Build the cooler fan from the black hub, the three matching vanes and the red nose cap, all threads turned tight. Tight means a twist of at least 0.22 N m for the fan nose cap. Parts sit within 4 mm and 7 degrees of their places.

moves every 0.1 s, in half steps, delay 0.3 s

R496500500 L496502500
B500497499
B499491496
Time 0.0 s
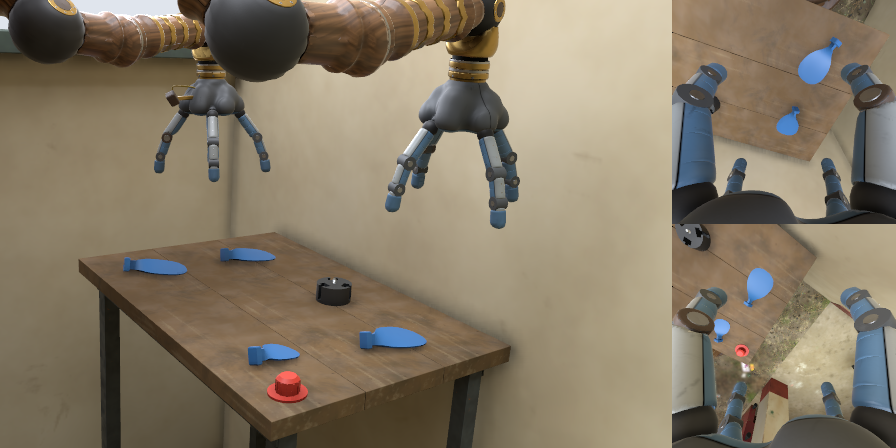C515 R553566531501600504544503410196t500390679i609500679m500609679r391500679e481509452 L442582634505600496402504482195t500610679i610500679m500390679r390500679e390517543

B498482492
L502500494 B498473488
B498466484
B497460481
B496456480
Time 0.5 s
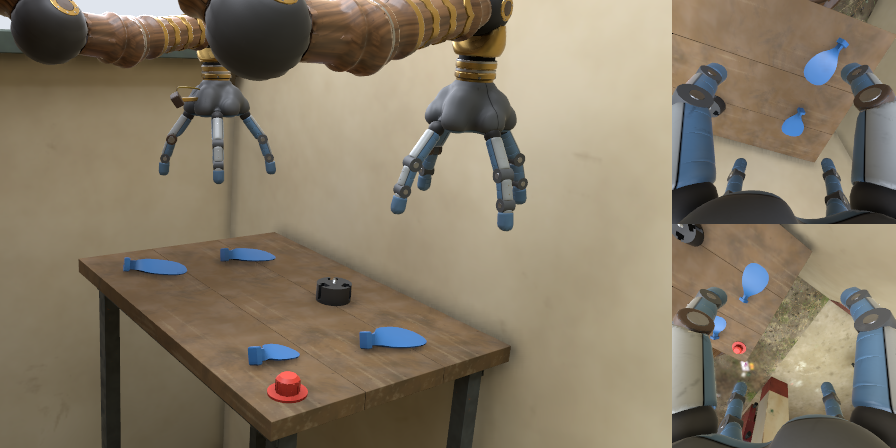C515 R556566525501600503542503409196t500390679i609500679m500609679r391500679e482510448 L446582629505600496401504483195t500610679i610500679m500390679r390500679e393517540

B495454479
B495455479
B496456479
B497459481
B497464483
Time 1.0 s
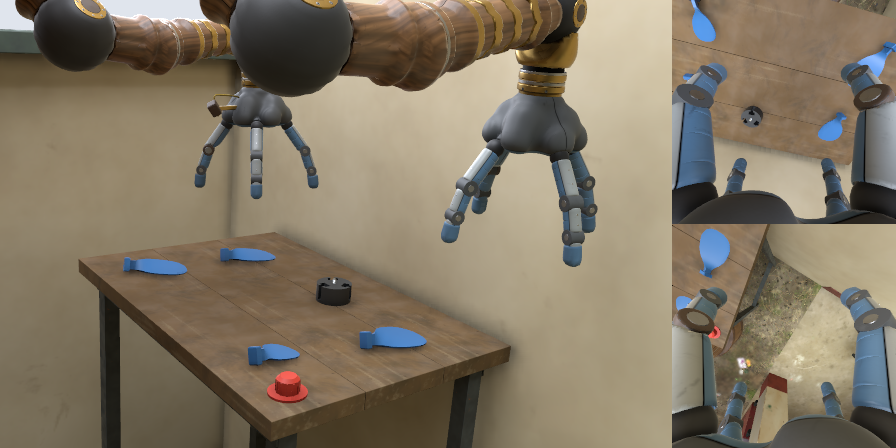C515 R572567490501600504535503406196t500390679i609500679m500609679r391500679e491509422 L470582603504600496401504491195t500610679i610500679m500390679r390500679e409517520

B497471486
B498479489
B499487494
hold
hold
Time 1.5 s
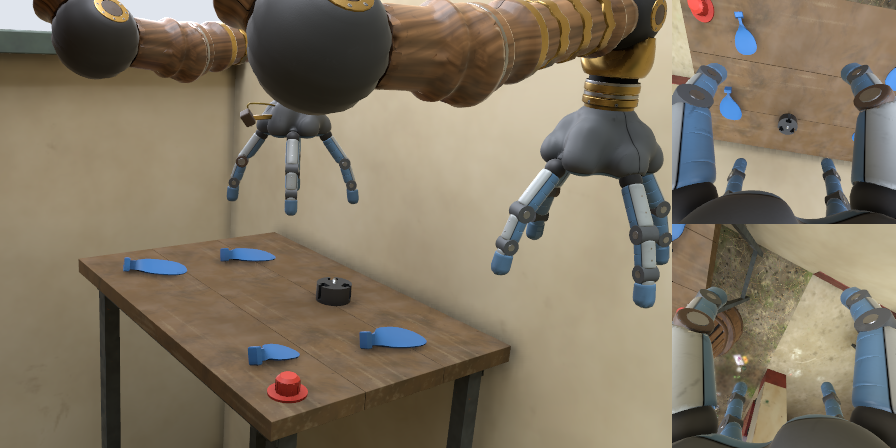C515 R582567461502600504529503404196t500390679i609500679m500609679r391500679e498510396 L488582580504600496400504497195t500610679i610500679m500390679r390500679e422517500

hold
hold
hold
hold
L498500498
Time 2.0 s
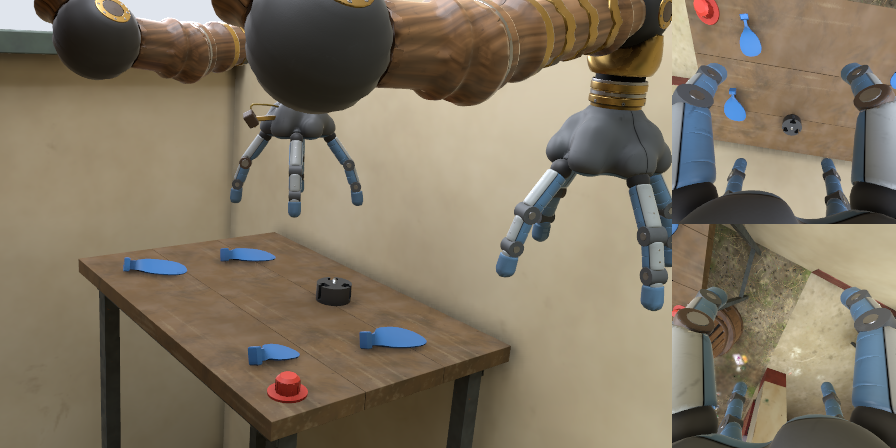C515 R582566459502600504529503404196t500390679i609500679m500609679r391500679e499510393 L489582578504600496400504498195t500610679i610500679m500390679r390500679e424517497

hold
hold
hold
Li501500500r499500500
Li508500497r492500497
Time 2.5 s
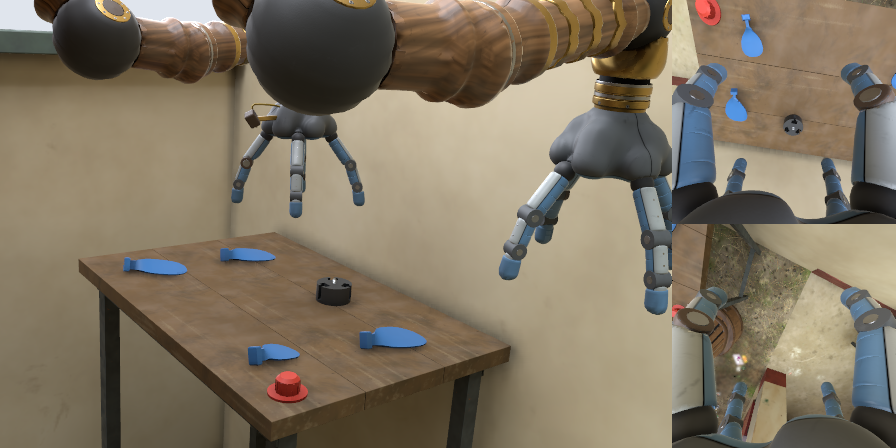C515 R583566458502600504528503404196t500390679i609500679m500609679r391500679e499509392 L490581577504600496400504498195t500610679i610500679m500390679r390500679e424517497

Li521500490r480500490
Li524500487r476500487
Li522500486r478500487
Li516500489r485500489
Li511500492r488500491
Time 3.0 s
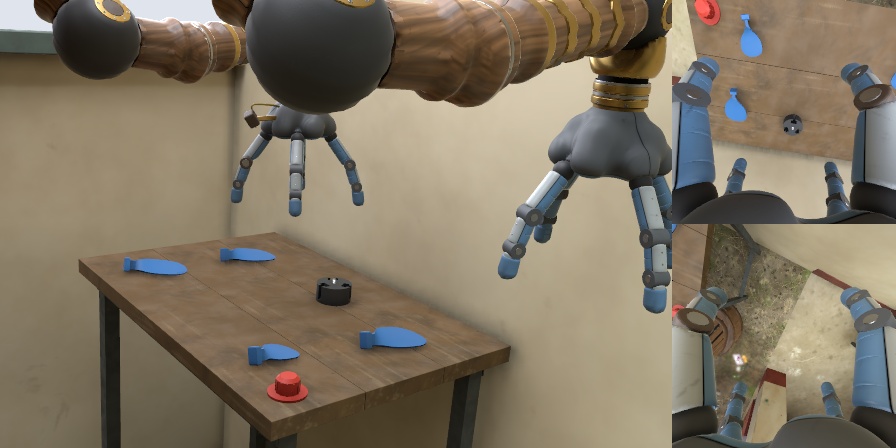C515 R583566459502600504529503404196t500390679i609500679m500609679r391500679e499510392 L490582578504600496400504498195t500610679i623500673m500390679r377500673e424517497

Li507500494
hold
R494500506502498498500t500504500i496500500m500496500r504500500 L494502506498500494500t500496500i501500499m500504500
R483500526504492492500t500509500i491500500m500491500r509500500 L481506526491500478500t500491500m500510500
R469500551506484484500t500511500i489500500m500489500r511500500 L469508545485500464500t500488500m500512500
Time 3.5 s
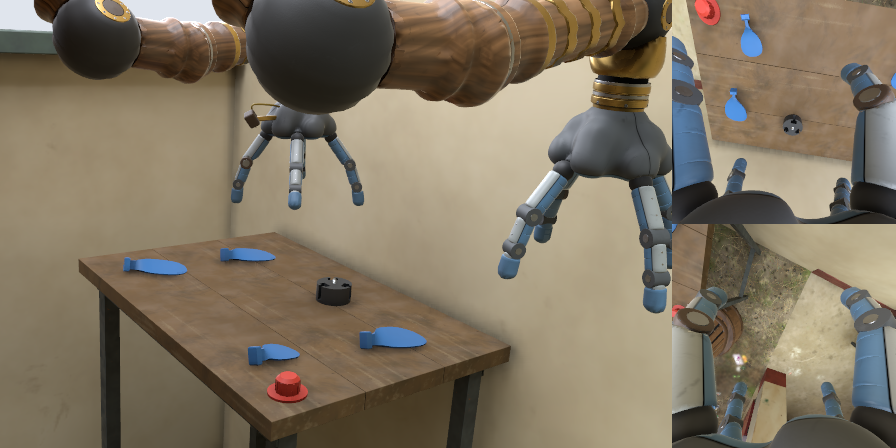C515 R583566459502600504529503404196t500390679i609500679m500609679r391500679e499510392 L490582578504600496400504498195t500610679i645500659m500390679r354500658e424517497

R452500579509476476500t500510500i489500500m500489500r511500500e470526497 L460506559483502456500t500490500m500511500
R441500598511470470500t500507500i489500500m500489500r511500500e462530497 L458504567481508451500t500493500m500511500
R437504604511468468500t500505500i489500500m500489500r511500500e460534503 L456500579481516445500t500495500m500511500
R441504602511468466500t500505500i489500500m500489500r511500500e462532505 L456496587485524444500t500495500m500511500
R445504597509470468500t500506500i489500500m500489500r511500500e470526505 L462490587491532450500t500494500m500511500
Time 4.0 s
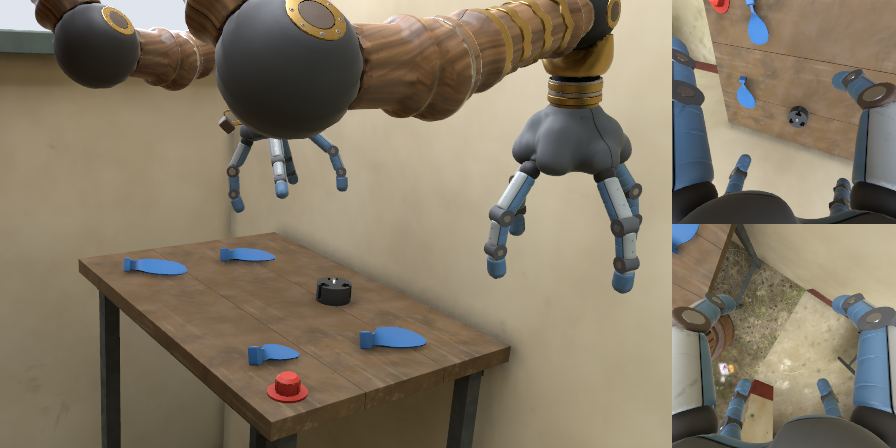C515 R576566472515598511542503410172t500404679i596500679m500596679r404500679e494515392 L485582587531594485405531497172t500596679i644500660m500405679r354500658e423520501

R448504591507472470500t500508500i489500500m500489500r511500500e476522509 L468484581497536458500t500493500m500511500e479546625
R450504589505474468500t500508500i489500500m500489500r511500500e482520512 L476484569503534468500t500492500m500511500e437564614
R446504591505474466500t500509500i489500500m500489500r511500500e486518514 L483488554505528476500t500492500m500512500e409568600
R444502593503474468500t500509500i489500500m500489500r511500500e497514522 L487494538504524482500t500492500m500512500e414554586
R443502599499474472500t500509500i490500500m500490500r510500500e513512536 L489496530504520488500t500492500m500512500e434532574
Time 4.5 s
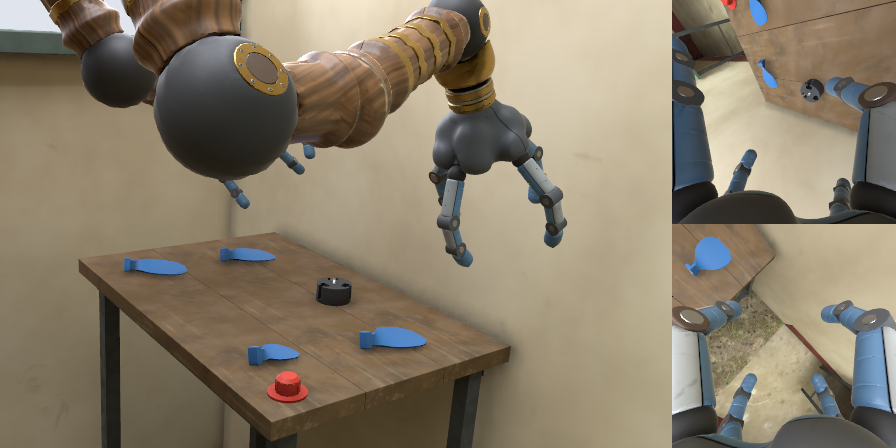C515 R563567500538589525566493425145t500414679i579500679m500579679r421500679e482524394 L477578609560571463429569516145t500586679i644500660m500422679r354500658e422530529

R445504601493476478500t500509500i495500500m500495500r505500500e531510553 L495498528504518490500t500492500m500512500e452518567
R449504597486476488500t500509500i496500500m500496500r504500500e548506569 L497502526502516492500t500492500m500512500e464510561
R451502595484476496500t500500499e552506581 L497502524502514494500t500490500m500512500e471506555
R456500587482478502500t500507499i486500498m500486498r514500498e544510591 L495500522502512494500t500489500m500513500e477502549
R458500577482480506500t500503500i499500500m500499500r501500500e548502593 L493500520502510496500t500488500m500513500e481500544
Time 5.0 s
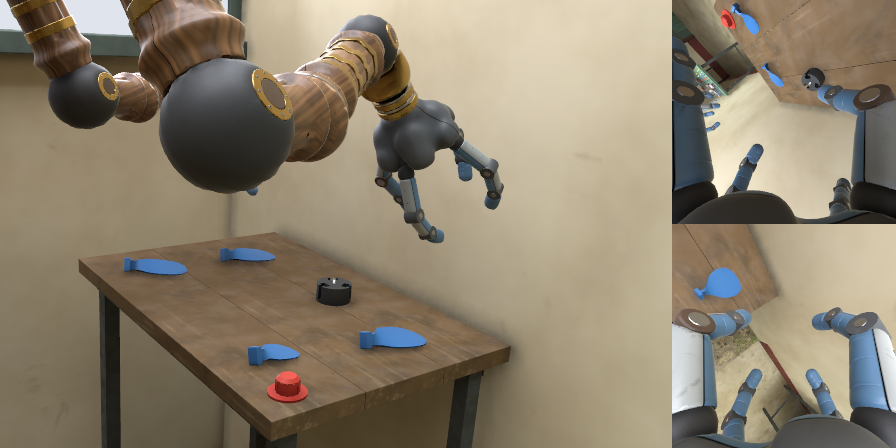C515 R549567527552578534578472444118t500428679i565500679m500566679r435500679e482529402 L474576618559565452444575534114t500573679i644500660m500439679r354500658e402542552

R458500573482480508500t500505500e558488592 L490502518502510498500t500488500m500513500e483498542
R460498575482478510500t500503500e562478594 L490502516502510498500t500487500m500513500e485496540
R460500577482478510500t500502500i503500500m500503500r497500500e561472598 L490504516502508498500t500487500m500513500e485496540
R460500579482478510500e559466602 L488504518502508500500t500487500m500513500e483496540
R458500583482476512500e555460606 L484504518502510500500t500487499m500512499e481494542
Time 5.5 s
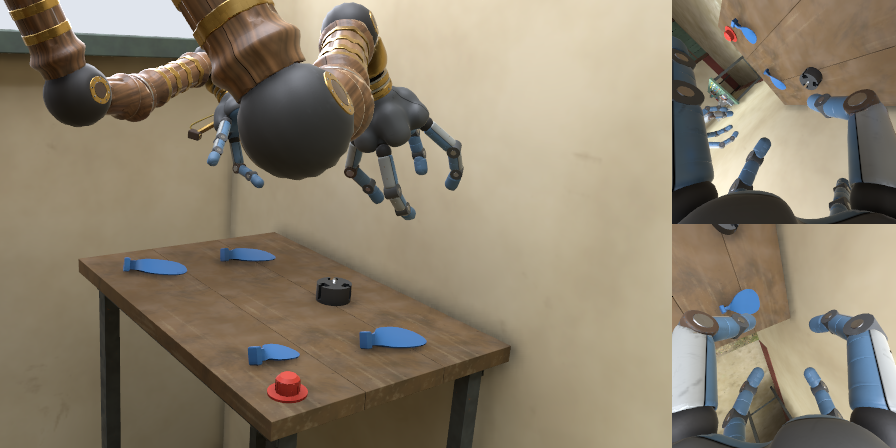C515 R537567549543586529588467466108t500435679i562500679m500562679r438500679e494530425 L473576624555565447450576542078t500556679i644500660m500458679r354500658e394544565

R456500587482474512500e549454609 L482504518504510500500t500487499m500507499e479494541
R452500591482472514500e543450615 L476504517504508502500t500487500m500504500e475494541
R449500595482470514500e535446621 L472504515504508504500t500489500m500502500e473494541
R451500597484470516500e525444625 L468504513504508504500t500498498m500507497r501500500e469494541
R451500599486470518500e513442624 L466504513504508504500t500501500m500501500r500500499e467494541
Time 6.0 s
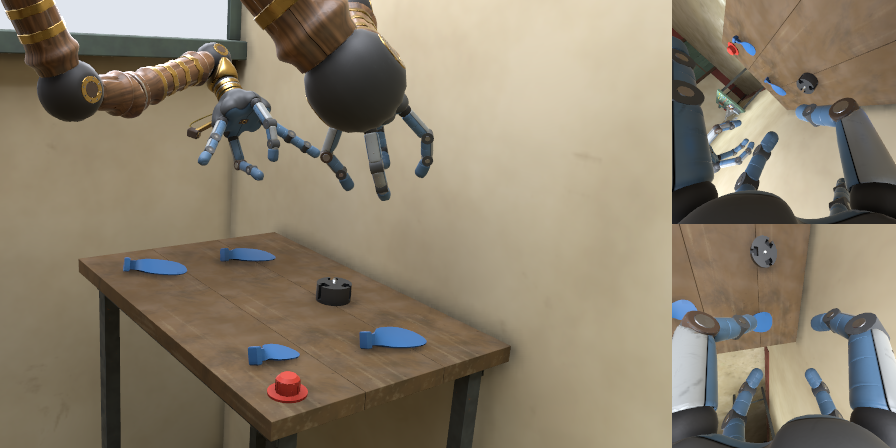C515 R526567572527594520596473493108t500436679i563500679m500564679r437500679e508521452 L469577629549566444454575548040t500534679i644500660m500474679r354500658e387543575

R454508593488470516500e501446616 L464502511504508504500t500499500m500501499r499500499e465494539
R460524583490472514500 L462502509506508506500t500489496i499500500m500511494r499500499e463494537
R470536565494480512500e474478583 L460500507506508506500t500481491i496500503m500524486r502500501e461494535
R485542536498488508500 L458498505506508506500t500481490i493500506m500526484r506500505e457492533
R498542510 L454498503508508506500t500491495i494500505m500514492r507500505e453492531
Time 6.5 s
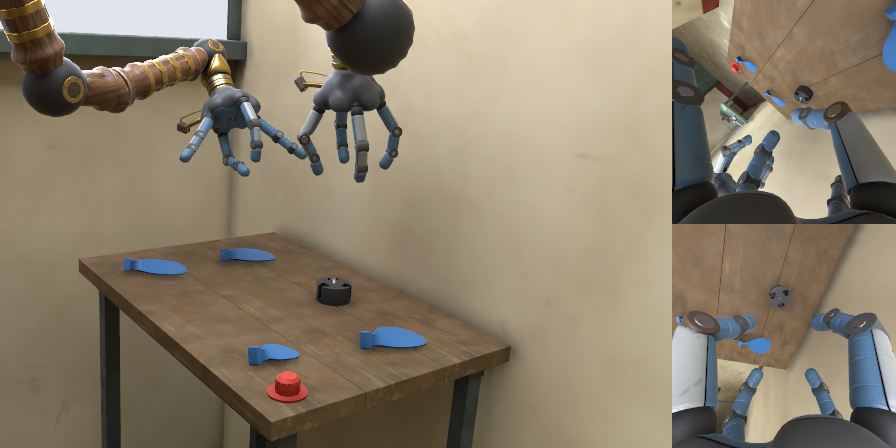C515 R512569598509599509596489524108t500436679i564500679m500564679r436500679e512508485 L460578633542571443455571554030t500528678i644500660m500478678r358500661e377543583

R504526496 L452500501508508506500t500512507i509500492m500482510r491500492e451492529
L450500501508508508500t500512508m500478512e449490529
L446498501510508508500i510500491e445488531
L444498501510508508500t500502501e443486530
L438498500510510508500m500497501e439484530
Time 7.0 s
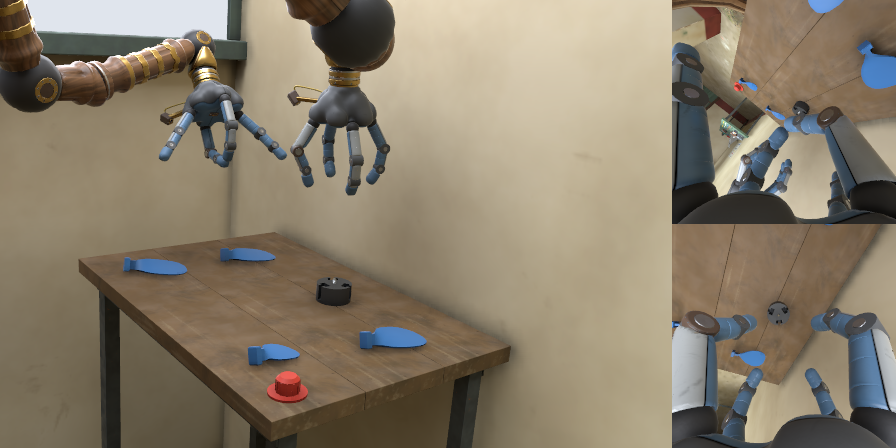C515 R509577606503600507595495532108t500436679i564500679m500564679r436500679e507507496 L447578635533577446455564562008t500518675i639500664m500490672r361500663e364543589

L434496498512512508500e435482528
L428496496512512510500e429478528
L420498492514514512500t500501501e423476526
L414500490516514512500e419474522
L414504486516516512500t500501501e417472518
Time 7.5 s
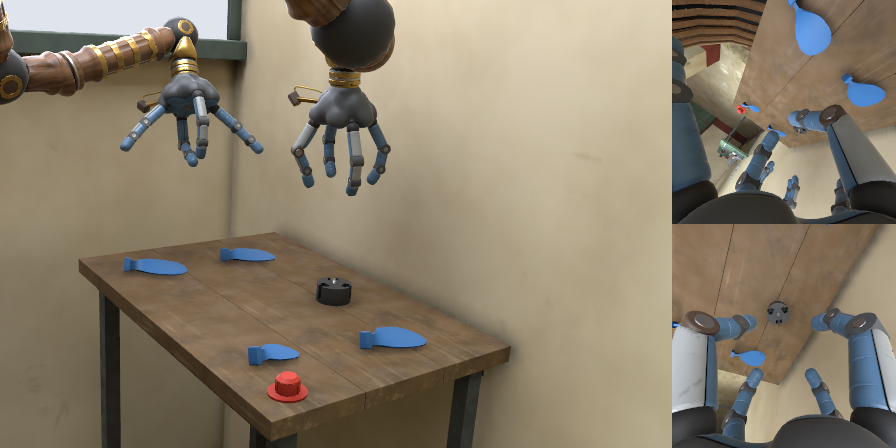C515 R509577606503600507595494531108t500436679i564500679m500564679r436500679e507507496 L431577636523585452456553573027t500523678i646500657m500476679r354500658e347541593

L418508484514516512500e415462524
L438518482510512510500e425462524
L460526483506510506500e447466523
L482520488e473478519
L494508496500502502500e496490514
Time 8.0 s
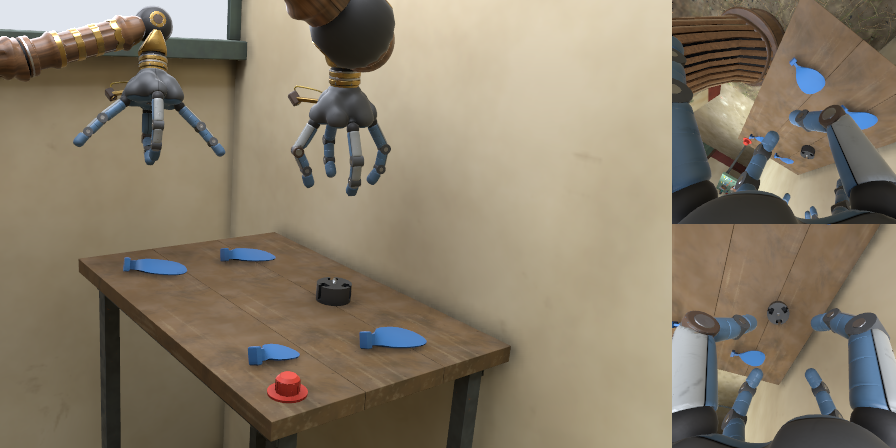C515 R509577606503600507595494531108t500436679i564500679m500564679r436500679e507507496 L408579633508593463462537585029t500524679i646500657m500476679r354500657e324535594

Le504496512
hold
hold
hold
L498500496
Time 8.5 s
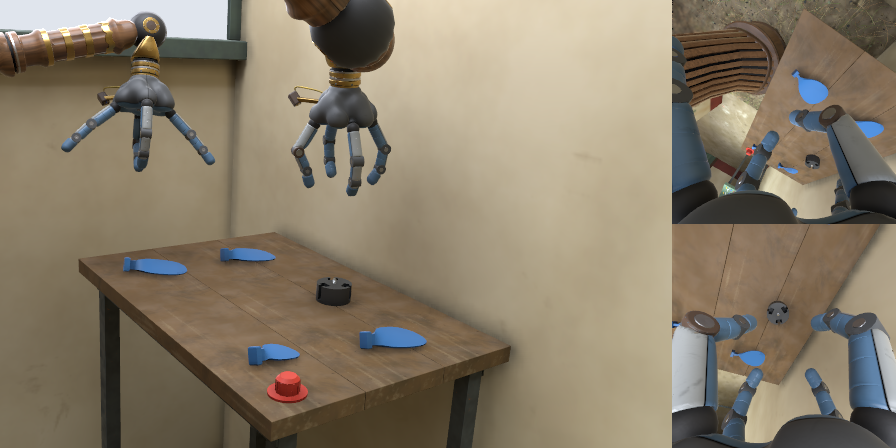C515 R509578606503600507595494531108t500436679i564500679m500564679r436500679e507507496 L404582632504593465464534587029t500524679i646500657m500476679r354500657e316532596

R498500494 L498500494
hold
R500502496
hold
hold
R500502498 L500504498
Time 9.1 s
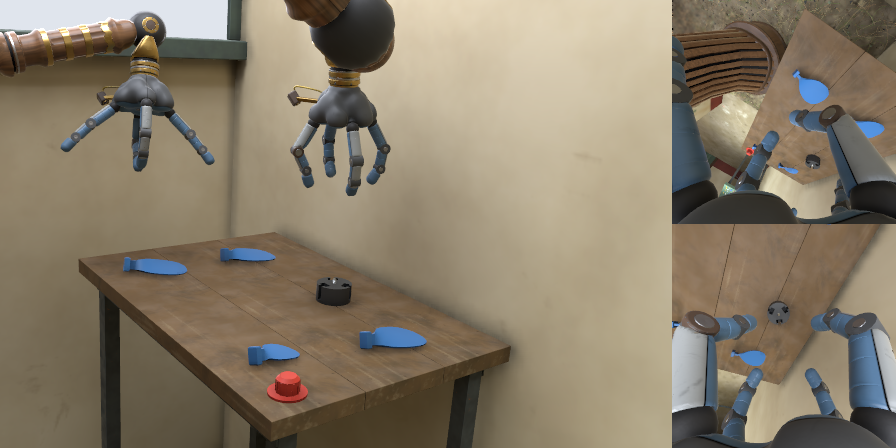C515 R509577605504600507595494531108t500436679i564500679m500564679r436500679e507507495 L404582631504593465464535587029t500524679i646500657m500476679r354500657e316532596

R500512496e502504506 L500512498e504506508
R500524496e502518506 L500524496e502520508
R498536496e504528506 L500536496e502532510
R500544498e504532506 L500544498e502538508
R500554498e500536506 L500554498e502540506
